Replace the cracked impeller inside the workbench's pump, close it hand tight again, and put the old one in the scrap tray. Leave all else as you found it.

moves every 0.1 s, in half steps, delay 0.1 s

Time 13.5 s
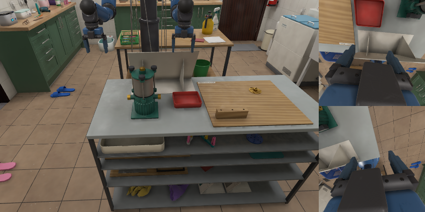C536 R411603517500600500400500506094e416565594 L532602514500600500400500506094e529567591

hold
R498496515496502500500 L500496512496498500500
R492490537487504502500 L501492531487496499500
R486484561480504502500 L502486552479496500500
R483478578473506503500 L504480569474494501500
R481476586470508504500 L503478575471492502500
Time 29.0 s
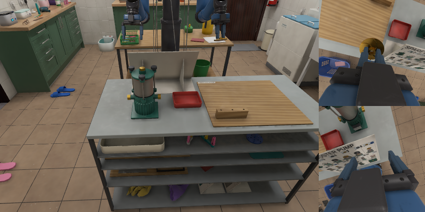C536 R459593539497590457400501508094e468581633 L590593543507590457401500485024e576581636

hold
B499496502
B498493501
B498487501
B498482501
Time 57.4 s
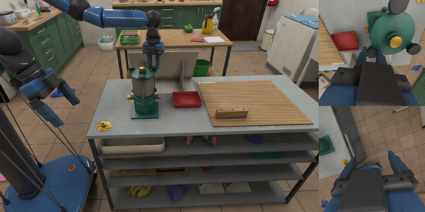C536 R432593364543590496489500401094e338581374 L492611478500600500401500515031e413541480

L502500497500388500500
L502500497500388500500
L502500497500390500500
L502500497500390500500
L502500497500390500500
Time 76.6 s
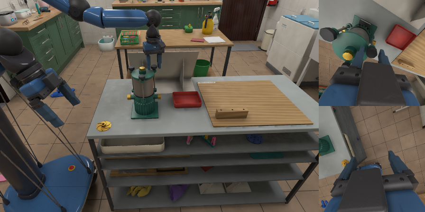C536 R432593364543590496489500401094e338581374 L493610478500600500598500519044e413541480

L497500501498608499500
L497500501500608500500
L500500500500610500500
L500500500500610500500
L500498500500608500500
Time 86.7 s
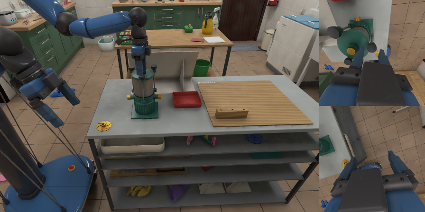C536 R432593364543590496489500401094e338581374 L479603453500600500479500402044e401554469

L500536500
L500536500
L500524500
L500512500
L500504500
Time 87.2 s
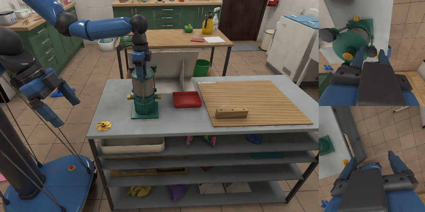C536 R432593364543590496489500401094e338581374 L479610453500600500479500402044e401554469

hold
hold
L498498499500500500460
L500500500500500500460
L500500500500500500460
L500498500500500500465
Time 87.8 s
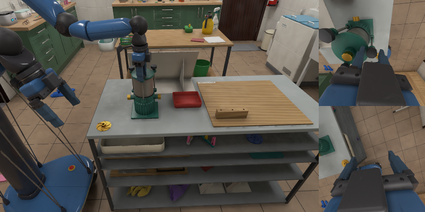C536 R432593364543590496489500401094e338581374 L479611453500600500479500402035e401554469

hold
hold
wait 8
L500496500500454500500
L500496500500406500500
L500496500500392500500
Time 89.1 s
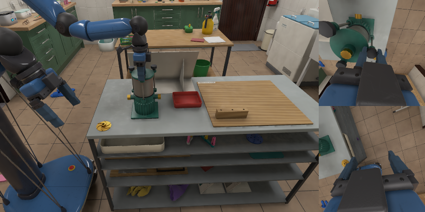C536 R432593364543590496489500401094e338581374 L479611453500600500503500400030e401554469

L500496500500392500500
L500496500500390500500
L500496500500390500500
L500496500500392500500
L500496500500390500500
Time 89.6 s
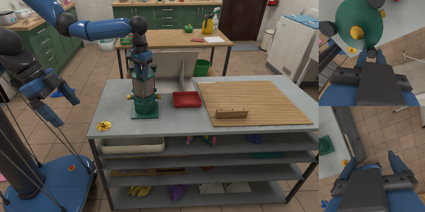C536 R432593364543590496489500401094e338581374 L479611453500600500588500453030e401555469

L500496500500390500500
L500496500500392500500
L500496500500392500500
L502496501500390500500
L502496501500396500500
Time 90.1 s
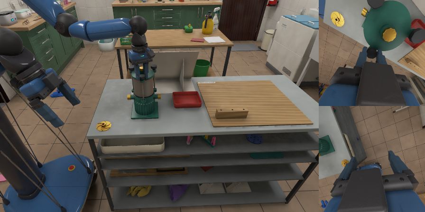C536 R432593364543590496489500401094e338581374 L479611453501600500585500552030e400555469

L502496501500408500500
L502496501500444500500
hold
hold
L502496501500500500500
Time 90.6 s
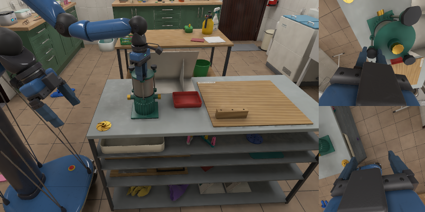C536 R432593364543590496489500401094e338581374 L479611453501600500546500589030e400555469

hold
L502496501500500500515
L502496501500500500514
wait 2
L497502501499510502500
L498502499499548502500
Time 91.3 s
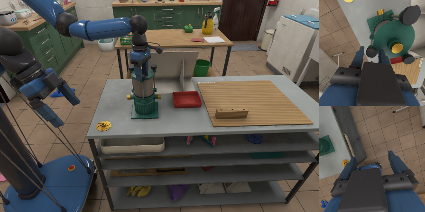C536 R432593364543590496489500401094e338581374 L480610453501600500546500589044e401555469

L498500499500588500500
L498500499500606500500
L497500501500608500500
L500498500500608500500
L500500500500610500500
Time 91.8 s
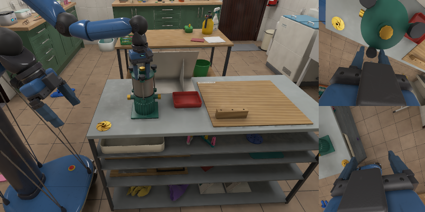C536 R432593364543590496489500401094e338581374 L479610453500600500597500522044e401554469

L500500500500610500500
L500500500500608500500
L500500500500608500500
L500498500500610500500
L497498501500610500500
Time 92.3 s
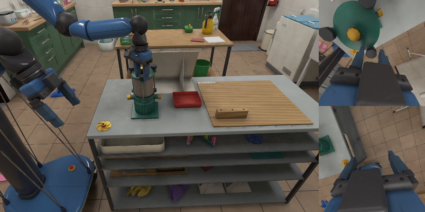C536 R432593364543590496489500401094e338581374 L479610453500600500568500427044e401554469

L497500501500608500500
L500500500499608502500
L500498500499610502500
L500498500500610500500
L500500500498608499500
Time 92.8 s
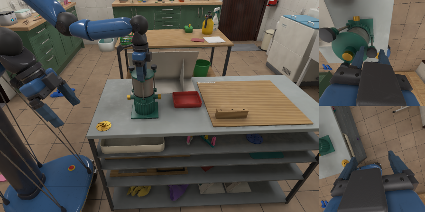C536 R432593364543590496489500401094e338581374 L479610453499600500471500404044e401554469

L500500500498608499500
L499500502500608500500
L498500499500610500500
L500500500500610500500
L500500500501610498500
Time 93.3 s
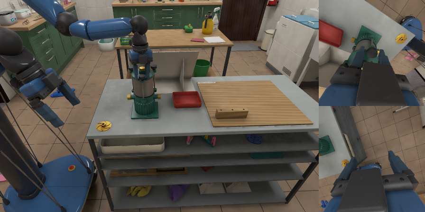C536 R432593364543590496489500401094e338581374 L479610453499600500403499477044e401554469

L500498500500608500500
L498498499500608500500
L500498500498610499500
L499500502500610500500
L500500500500606500500
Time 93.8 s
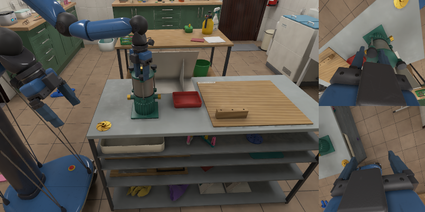C536 R432593364543590496489500401094e338581374 L479610453500600500432500573044e401554469

L500500500500596500500
L500500500498580499500
L500500500500546500500
L500498500500516500500
hold
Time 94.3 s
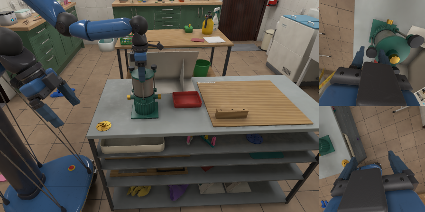C536 R432593364543590496489500401094e338581374 L479611453500600500493500600044e401554469

L497500501500500500460
L498500499500498500460
L500500500500498500460
L500498500500500500500
L500498500500500500462
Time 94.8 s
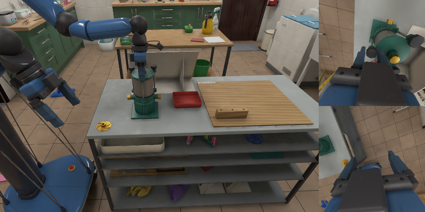C536 R432593364543590496489500401094e338581374 L479610453500600500493500600032e401554469

hold
L500498500500492500500
L500498500500454500500
L500498500500414500500
L500498500500396500500
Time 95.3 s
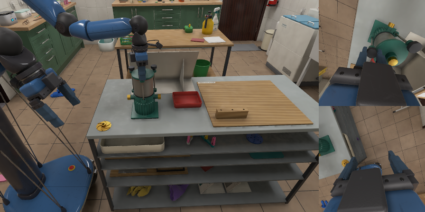C536 R432593364543590496489500401094e338581374 L479610453500600500469500595030e401554469

L500498500500392500500
L500498500500390500500
L500498500502390501500
L500498500502390501500
L500498500502390501500
